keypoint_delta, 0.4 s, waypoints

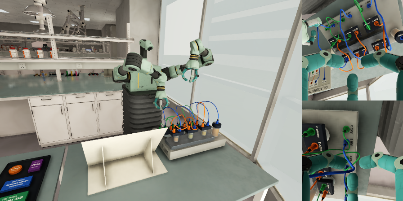R 94 435 1046, 8 99 -9, 12 8 99, 24, tips 0 -20 132, 17 10 133, -17 10 132. L 276 207 1021, -8 100 -3, 90 9 42, 30, tips 0 23 133, 20 -12 132, -20 -11 132. Base. Camera 658, 1 33 94, 100 -4 0

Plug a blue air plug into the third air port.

R501479500498500496499500505t500500500i500500500m500500500 L500500500504501501496500498t500500499i499500500m500500500 B500500500
